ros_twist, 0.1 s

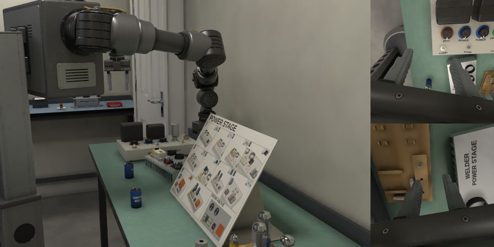R 582 -145 84, 0 0 -100, -98 18 0, 33. L 438 271 312, 0 0 -100, 82 -57 0, 60. Base. Camera -441 -1248 490, 63 76 -19, 77 -64 -1

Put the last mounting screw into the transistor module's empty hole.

right_twist: {linear: {x: 0.026, y: -0.029, z: -0.080}, angular: {x: 0.00, y: 0.00, z: 0.00}}
right_gripper: {position: 0.033}
left_twist: {linear: {x: 0.000, y: 0.000, z: 0.000}, angular: {x: 0.00, y: 0.00, z: 0.00}}
left_gripper: {position: 0.060}
cmd_vel: {linear: {x: 0.000, y: 0.000}, angular: {z: 0.00}}
